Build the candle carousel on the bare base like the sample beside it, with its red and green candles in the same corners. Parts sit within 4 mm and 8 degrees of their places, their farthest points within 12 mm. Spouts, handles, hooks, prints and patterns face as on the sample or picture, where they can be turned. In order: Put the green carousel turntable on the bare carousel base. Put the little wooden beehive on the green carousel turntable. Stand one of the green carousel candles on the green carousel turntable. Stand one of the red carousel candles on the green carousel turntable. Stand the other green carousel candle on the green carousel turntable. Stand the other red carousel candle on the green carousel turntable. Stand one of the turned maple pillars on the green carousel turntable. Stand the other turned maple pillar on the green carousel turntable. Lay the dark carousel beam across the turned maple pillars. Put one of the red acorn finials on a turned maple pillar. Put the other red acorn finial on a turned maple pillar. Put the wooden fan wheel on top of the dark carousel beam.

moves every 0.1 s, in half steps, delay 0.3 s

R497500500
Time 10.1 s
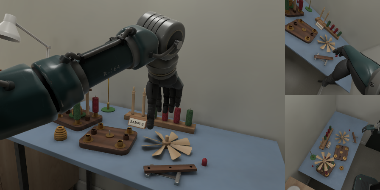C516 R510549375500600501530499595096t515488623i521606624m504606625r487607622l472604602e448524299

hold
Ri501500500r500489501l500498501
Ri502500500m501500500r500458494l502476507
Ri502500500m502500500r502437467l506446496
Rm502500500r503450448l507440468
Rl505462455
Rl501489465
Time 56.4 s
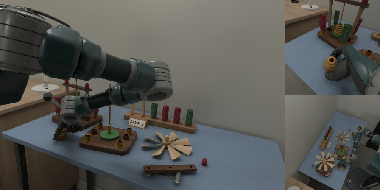C516 R417606451451587507515500599056t515512624i524582626m506582625r490541566l479539560e510532397

Rt500504500i500494500m500499500
Rt500499500i500494500m500501500
Rt500503500i500499500m500498500r500500499
Rt500509499i499497499m500496499r500500498l500501498
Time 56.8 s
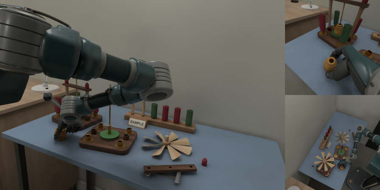C516 R417606451451587508515500599047t515515625i524576626m506577625r490541566l479539560e510532397

Rt501514498i499496499m500494499r500500497l501500497
Ri499495499r500500497l501501497
Ri499493499m500494499r500500497l501501497
Rm500493499r500500497
Rr500500497l500500498
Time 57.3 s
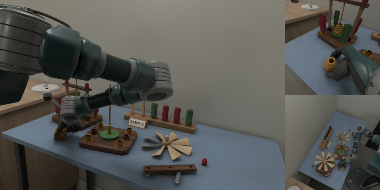C516 R417606451451587507515500599045t515516624i524576626m506576625r490541564l479539557e510532397

Rr500500497l500500498
R497496500
R498480501r500501497l500501498
R502460503
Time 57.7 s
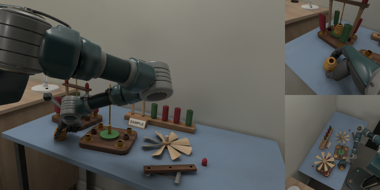C516 R417606451451587508515500599045t515516624i524575626m506575625r490541560l479540554e510532397

R513434510500504500500e515444503
R523414517500508500500t501513498r499501498l500501499e520426500
R532400521500514500500e524412494
R536396520500516500500e521408488
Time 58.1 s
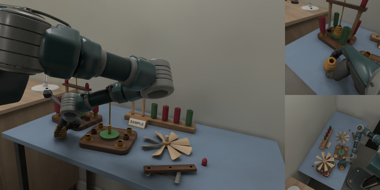C516 R418600452451587508515500599045t515516624i524575626m506575625r490541557l479541552e511526397

R539396521500518500500
R542396521500518500500e514410476
R545396519500516500500e511408469
R547398519500512500500e513406457
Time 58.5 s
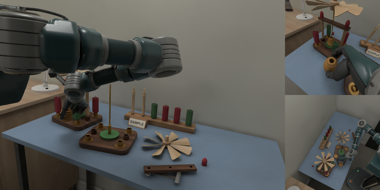C516 R425582456452587512524500597045t515516624i524575626m506575626r490542556l478542551e514513396

R551402516501508502500e512414447
R555404513e511414436
R563408507500500500500
R570414499499496498500
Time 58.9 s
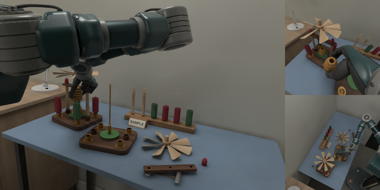C516 R436559461453587518535500593045t515516624i524575626m506575626r490542556l478542551e518489387

R579426487500494500500
R583444474500492500500e513468396
R585474462500494500500e516494399
R575502457500494500500e517514411
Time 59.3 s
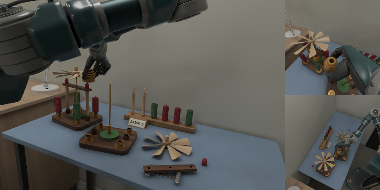C516 R450540462453587518535500594045t515516624i524575626m506575626r490542556l478542551e520475369

R551524465e514526443
R525528480499498498500e511524471
R504522492e505516494
hold
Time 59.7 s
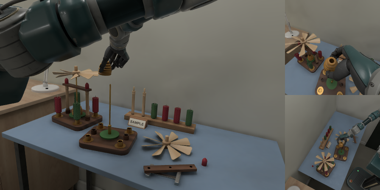C516 R468536454452586516531499595045t515516624i524575626m506575626r490542556l478542551e523476351

hold
hold
R499506496
R499514493
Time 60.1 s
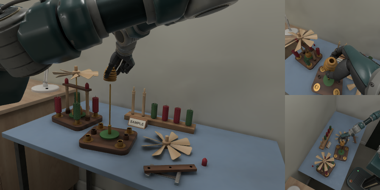C516 R470540452452587515531500595045t515516624i524575626m506575626r490542556l478542551e524478351

R499518493
R498520494
R498522497
R497526500
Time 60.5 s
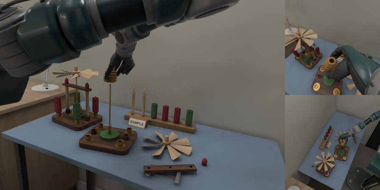C516 R470542451452587515531500595045t515516624i524575626m506575626r490542556l478542551e525479350

R497534500
R497544500
R497556500
R497566500e510540513
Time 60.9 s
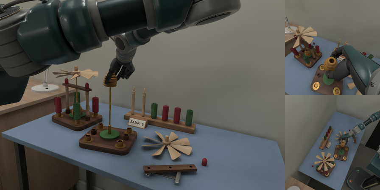C516 R470547451452587515531500595045t515516624i524575626m506575626r490542556l478542551e526483351

R497572500
R497572500
R497572500
R499572498t500512499i500494499m499494498r500501500
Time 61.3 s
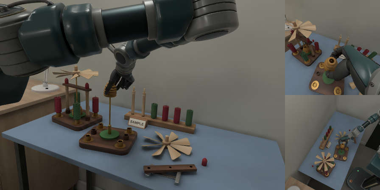C516 R470559451452586515530500595045t515516624i524575626m506575626r490542556l478542551e528491354

R499572498500502497500
R499570498e502550509
R497556500
R497540500500500500500
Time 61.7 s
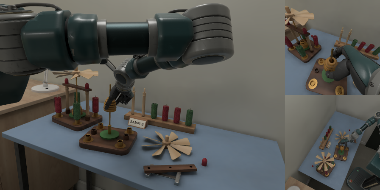C516 R470574451452586515530500595045t515516624i524575625m506575625r490543556l478542551e529504356

R497522500
hold
hold
hold
